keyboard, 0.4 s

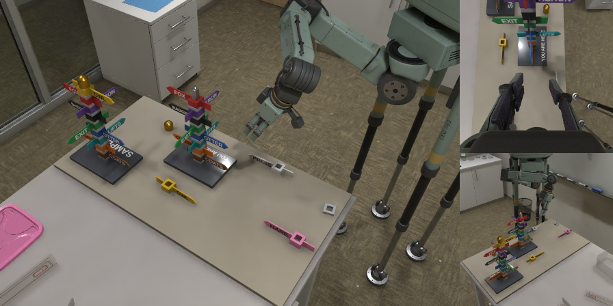R 72 796 869, -37 89 25, 57 0 82, 48. Base. Camera 1802, 0 72 70, 100 0 0

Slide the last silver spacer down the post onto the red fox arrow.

> d88 f57 s41 q6
